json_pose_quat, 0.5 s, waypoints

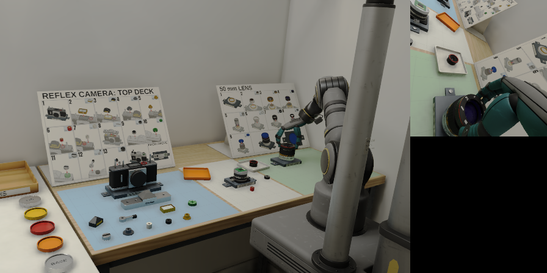R 518 -278 71, 0 0 -100, 75 66 0, 49, tips 12 8 104, 18 70 106, 3 69 105. Base. Camera -487 790 499, 80 -54 -28, -55 -84 6
{"arm": {"position": [0.518, -0.278, 0.071], "rotation": [0.000, -0.411, -0.912, -0.002], "gripper": 0.049, "thumb": [0.012, 0.008, 0.104], "index": [0.018, 0.070, 0.106], "middle": [0.003, 0.069, 0.105]}, "base": [0.000, 0.000, 0.000]}

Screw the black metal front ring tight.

{"arm": {"position": [0.517, -0.277, 0.070], "rotation": [0.002, -0.834, -0.552, 0.000], "gripper": 0.034, "thumb": [0.015, 0.036, 0.099], "index": [0.017, 0.050, 0.102], "middle": [0.004, 0.060, 0.103]}}
